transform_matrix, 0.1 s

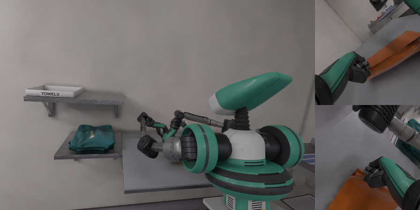R 415 178 895, -2 -37 -93, 0 93 -37, 2, tips 18 42 123, 23 60 125, 5 58 125, -12 53 122, -28 55 109. L 626 172 892, 0 -37 -93, 1 93 -37, 1, tips 16 -45 121, 20 -62 126, 4 -59 125, -13 -54 122, -27 -55 109. Base. Camera -514 526 1354, 95 -24 -19, -22 -97 9
right matrix: -1.000 -0.002 -0.018 0.415 0.005 0.930 -0.369 0.178 0.017 -0.369 -0.929 0.895; gripper: 0.002; thumb: 0.018 0.042 0.123; index: 0.023 0.060 0.125; middle: 0.005 0.058 0.125; ring: -0.012 0.053 0.122; little: -0.028 0.055 0.109
left matrix: -1.000 0.009 -0.002 0.626 0.010 0.929 -0.369 0.172 -0.001 -0.369 -0.929 0.892; gripper: 0.001; thumb: 0.016 -0.045 0.121; index: 0.020 -0.062 0.126; middle: 0.004 -0.059 0.125; ring: -0.013 -0.054 0.122; little: -0.027 -0.055 0.109
base: 0.000 0.000 0.000

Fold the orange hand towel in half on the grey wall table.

right matrix: -1.000 -0.001 -0.015 0.415 0.005 0.919 -0.395 0.189 0.014 -0.395 -0.919 0.876; gripper: 0.000; thumb: 0.020 0.069 0.109; index: 0.020 0.042 0.118; middle: 0.005 0.049 0.121
left matrix: -1.000 0.004 -0.004 0.626 0.005 0.915 -0.403 0.184 0.002 -0.403 -0.915 0.874; gripper: 0.000; thumb: 0.019 -0.068 0.109; index: 0.020 -0.041 0.118; middle: 0.005 -0.050 0.121
